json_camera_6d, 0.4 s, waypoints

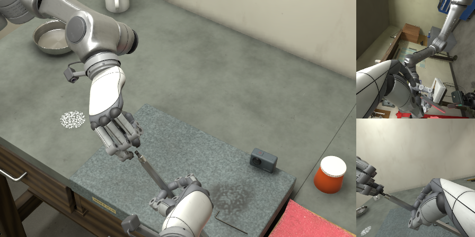R -21 133 983, -40 -11 91, 77 -58 27, 0, tips 18 41 123, 19 62 124, 7 49 67, -11 46 60. L -77 57 957, 57 78 28, 18 -45 88, 14, tips 16 -30 122, 18 -72 123, 7 -47 80, -11 -43 71. Camera 1092, 2 -69 -73
{"right": {"position": [-0.021, 0.133, 0.983], "rotation": [-0.494, -0.810, -0.318, 0.770, -0.577, 0.273], "gripper": 0.000, "thumb": [0.018, 0.041, 0.123], "index": [0.019, 0.062, 0.124], "middle": [0.007, 0.049, 0.067], "ring": [-0.011, 0.046, 0.060]}, "left": {"position": [-0.077, 0.057, 0.957], "rotation": [-0.804, 0.445, 0.394, 0.181, -0.448, 0.875], "gripper": 0.014, "thumb": [0.016, -0.030, 0.122], "index": [0.018, -0.072, 0.123], "middle": [0.007, -0.047, 0.080], "ring": [-0.011, -0.043, 0.071]}}

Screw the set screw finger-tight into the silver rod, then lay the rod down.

{"right": {"position": [-0.021, 0.133, 0.983], "rotation": [-0.495, -0.805, -0.326, 0.767, -0.581, 0.270], "gripper": 0.000, "thumb": [0.019, 0.070, 0.105], "index": [0.024, 0.036, 0.106], "middle": [0.007, 0.049, 0.067], "ring": [-0.011, 0.046, 0.060]}, "left": {"position": [-0.073, 0.060, 0.958], "rotation": [-0.813, 0.502, 0.294, 0.088, -0.394, 0.915], "gripper": 0.014, "thumb": [0.016, -0.029, 0.122], "index": [0.018, -0.072, 0.123], "middle": [0.007, -0.047, 0.079], "ring": [-0.011, -0.043, 0.071]}}
